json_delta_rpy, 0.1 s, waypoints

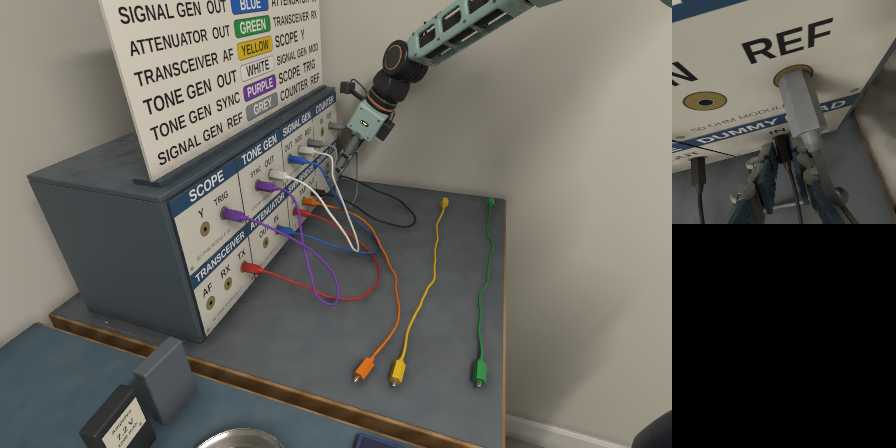R 771 -200 69, 50 15 -86, 30 -95 1, 17. Camera 235 477 440, 54 -67 -51, -79 -62 -3

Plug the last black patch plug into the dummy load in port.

{"arm": {"position": {"x": -1.3, "y": -0.9, "z": 0.4}, "rotation": {"roll": 0.2, "pitch": 0.1, "yaw": 0.3}, "grip": 0.16}}
